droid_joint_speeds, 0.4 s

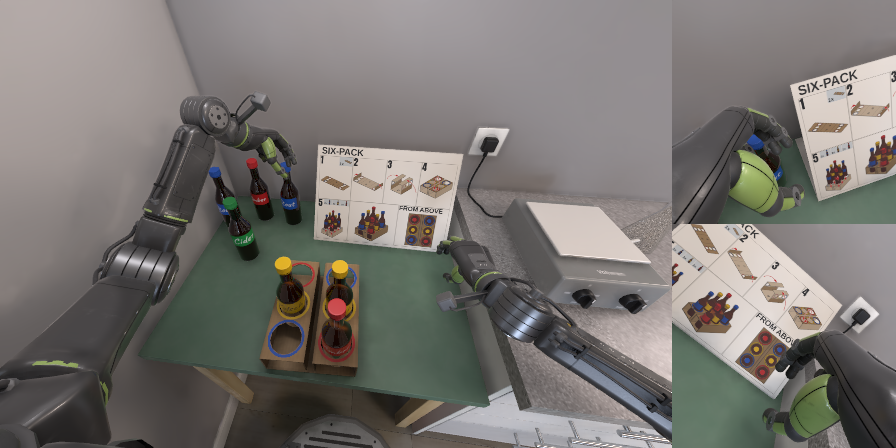R joints 21 59 -45 127 0 -53 65, 487 -218 133, 47 6 -88, 87 11 47, 44, tips 15 17 124, 24 76 125, 6 76 125, -10 40 66, -22 39 60. L joints 59 26 -21 78 51 -84 30, 639 190 278, 0 -46 -89, -100 -1 0, 44, tips 15 -18 125, 24 -76 125, 6 -76 125, -10 -40 66, -22 -39 60. Torso joints 454. Base. Head 6 45. Camera 104 8 625, 70 8 -71, 11 -99 0

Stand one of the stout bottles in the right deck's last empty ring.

[0.00, 0.00, 0.00, 0.01, 0.00, 0.00, 0.00, 0.55, 0.000, 0.000, 0.000, 0.000, 0.000, 0.000, 0.000, 0.000, 0.000, 0.000, 0.000, 0.000, 0.000, 0.000, 0.000, 0.46, -0.20, -0.04, -1.22, 0.00, 0.40, -0.64, 0.55, 0.000, 0.000, 0.000, 0.000, 0.000, 0.000, 0.000, 0.000, 0.000, 0.000, 0.000, 0.000, 0.000, 0.000, 0.000, 0.000, 0.000, 0.000, 0.000, 0.00, 0.00]
